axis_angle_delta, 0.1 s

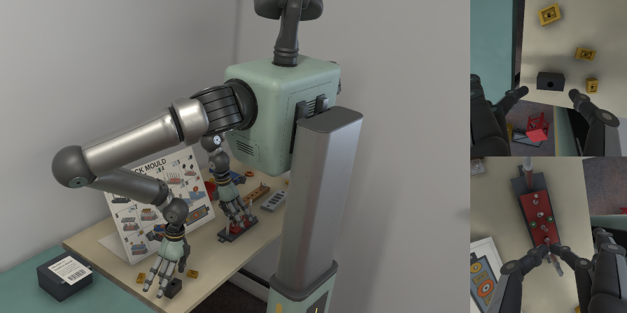R 288 -114 77, -21 -16 -97, -98 8 20, 0, tips 0 -10 145, 23 78 146, 0 8 146, -23 83 143. L 191 253 70, -1 2 -100, 23 -97 -2, 66, tips 0 43 145, 23 -102 129, 0 -41 147, -23 -98 133. Base. Camera -629 968 1018, 58 -68 -44, -73 -68 8

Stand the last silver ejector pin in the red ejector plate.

right position: 0.0 0.0 -0.1; rotation: -0.36 0.41 -0.84 0.6; thumb: 0.0 1.0 -0.4; index: 0.0 0.0 0.0; middle: 0.0 -1.6 -0.8; ring: 0.0 0.5 -0.4
left position: 0.0 0.0 0.0; gripper: 6.7; thumb: 0.0 0.1 0.0; index: 0.0 0.0 0.0; middle: 0.0 0.0 0.0; ring: 0.0 -0.4 -0.4
base: 0.0 0.0 0.0
